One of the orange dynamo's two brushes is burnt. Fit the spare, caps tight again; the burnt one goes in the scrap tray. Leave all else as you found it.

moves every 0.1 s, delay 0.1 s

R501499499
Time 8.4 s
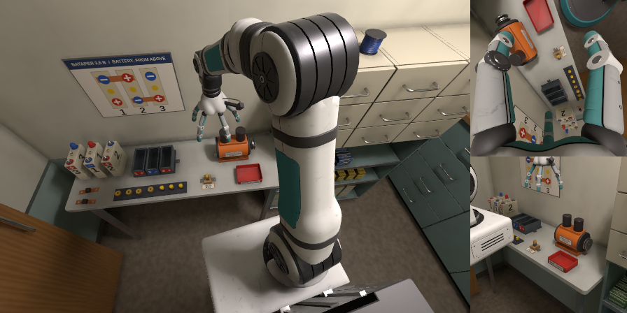C556 R483648389500600500404500471158t500410647i585472647m553573647r447573647l415472647e522538307

R504501503500512500500t500504500i496501500m498497500r502497500l504501500
R509505509500530500500t500507500i493502500m496494500r504494500l507502500
R512507514500542500500t500510500i491503500m494492500r506492500l509503500
R513507516500547500500t500510500i491503500m494492500r506492500l509503500
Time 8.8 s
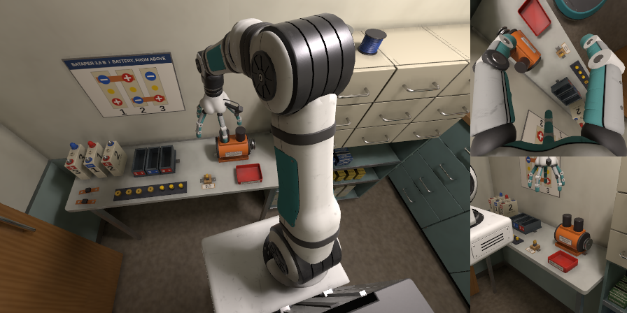C556 R485650391500600500400500500152t500416647i580474647m550568647r450568647l420474647e522539309

R513507516500549500500t500508500i490503500m494492500r506492500l510503500
R513507516501550500500t500506500i490503500m494492500r506492500l510503500
R513508515501550500500t500505500i490504500m494491500r506491500l510504500
R513507516500550500500t500506500i490504500m494491500r506491500l510504500
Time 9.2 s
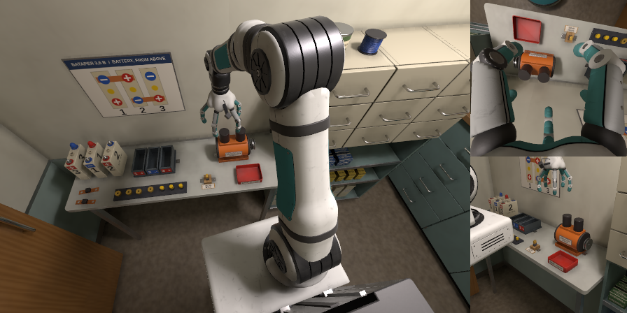C556 R490654399500600500427500569129t500426647i568478647m542558647r458558647l432478647e522541315

R513508516500550500500t500507500i490504500m494491500r506491500l510504500
R513508516501550500500t500507500i489503500m493491500r507491500l510503500
R513508515501550500500t500508500i489503500m493491500r507491500l511503500
R513508515500550500500t500508500i489503500m493491500r507491500l511503500
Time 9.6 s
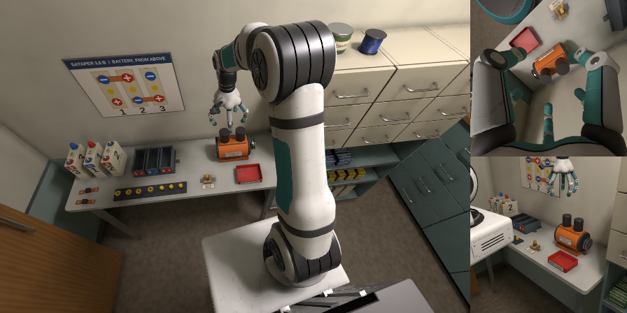C556 R495657406500600500496500600105t500435647i555482647m534547647r466547647l444482647e523545320

R513509515500550500500t500509500i489504500m493491500r507491500l511504500
R512509515500550500500t500509500i489504500m493491500r507491500l511504500
R512510514501550500500t500509500i490503500m494491500r507491500l511504500
R512511514501550500500t500510500i495502500m497495500r503495500l506502500
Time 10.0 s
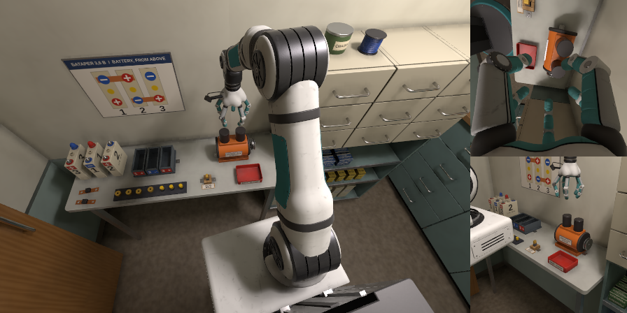C556 R500662413500600499566501575080t500446647i543486647m526537647r474537647l457486647e523549327

R511513513501550500500t500510500i496501500m498496500r502496500l504501500
R511514512500550500500t500511500
R510515512500550500500t500505499i492503498m495493498r505493498l508502498
R509516511501550500500t500511496i483506494m489486494r511486494l517505494
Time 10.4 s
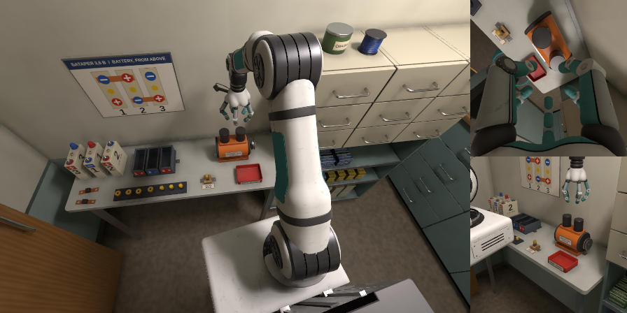C556 R505668419500600499600500508064t500458647i538488647m523532647r477532647l463488647e524554332

R508517509501550500500t500502499i499500499m499499499r501499499l501500499
R507518507500550500500t500500501i506498502m504505502r496505502l494498502
R506519506500550500500m506508503
R504520504501549500500
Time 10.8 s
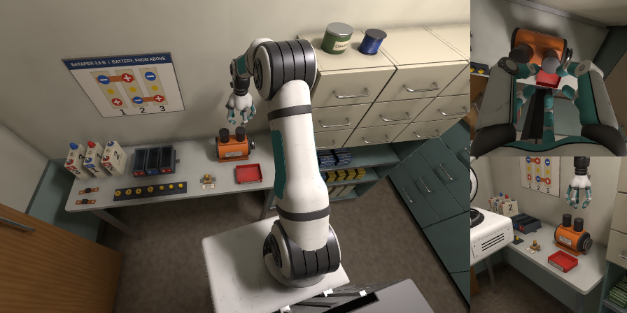C556 R507676424500600499577500436057t500462646i534489646m521529646r479529646l466489646e525559338

R503519502501538500500i502499500r499502500
R502519501500521500500l499500500
R501513500500508500500
R501505499
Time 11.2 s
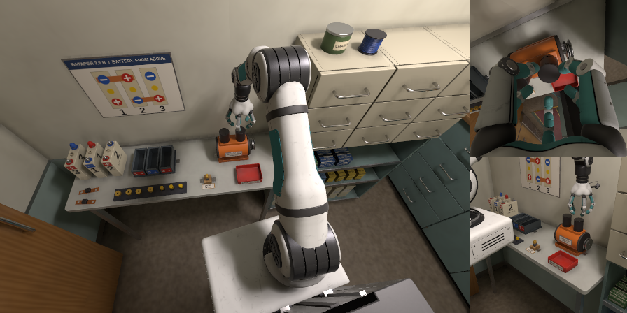C556 R508685425500600500540500408062t500461647i537488647m523531647r477531647l463488647e525564342

hold
hold
hold
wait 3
R502498499
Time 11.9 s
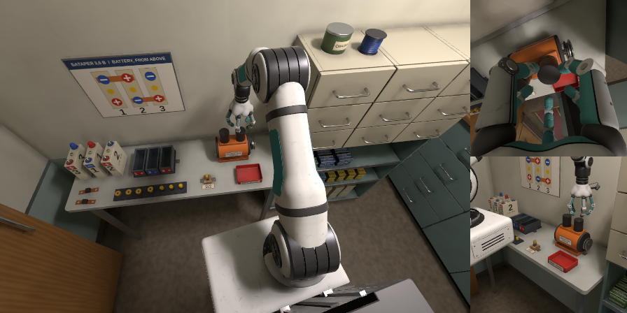C556 R508686425500600500539500408062t500461647i537488647m523531647r477531647l463488647e525565342

hold
hold
R501501498
R501507498
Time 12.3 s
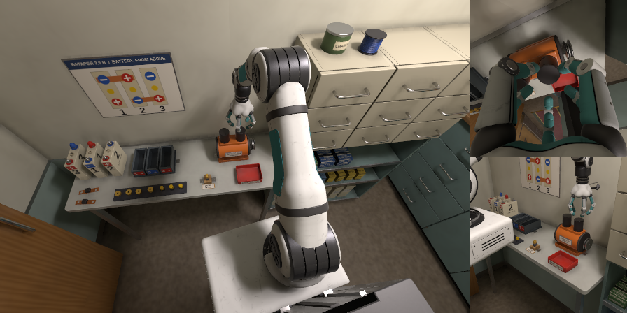C556 R509686425500600500539500408062t500461647i537488647m523531647r477531647l463488647e525565342

R501514497500501500500
R501520498
R501522498
R501517499
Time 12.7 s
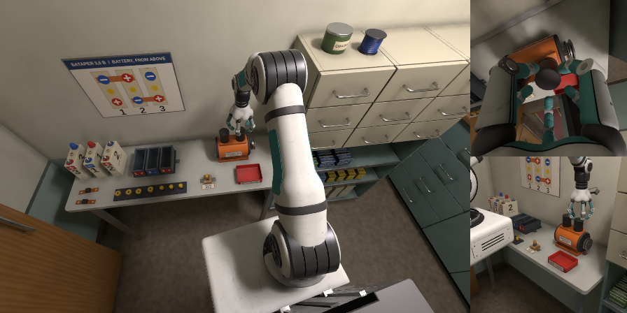C556 R509693424500600499539499408062t500461647i537488647m523531647r477531647l463488647e524567344

R501510499
R501504499
hold
hold
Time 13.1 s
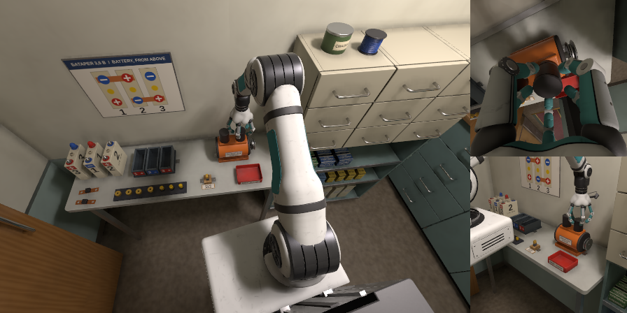C556 R509697424500600500539500408062t500461647i537488647m523531647r477531647l463488647e524570346

R501499499500499500500t500504500i497501500m498497500r502497500l504501500
R501499499500498500500t500505500i495502500m497496500r503496500l505502500
R500499499501498500500t500505500m497496500l505502500
R500499499501498500500t500505500i495502500m497496500r503496500l505502500
R501499499500497500500t500505500i495501500m497496500r503496500l506502500
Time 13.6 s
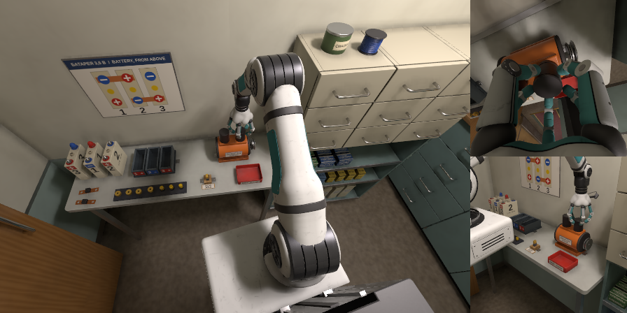C556 R509697424500600500541500409053t500466647i533489647m521528647r479528647l467489647e524570346

R501499499500495500500t500503500i495501500m497496500r503496500l501500500
R502499499500493500500t500500499i495501500m499500500r500500499l500500499
R501499499500491500500t500506497i494502497m496494497r505494497l509504496
R501500499500484500500t500515494i484505492m490485492r512485492l521509491
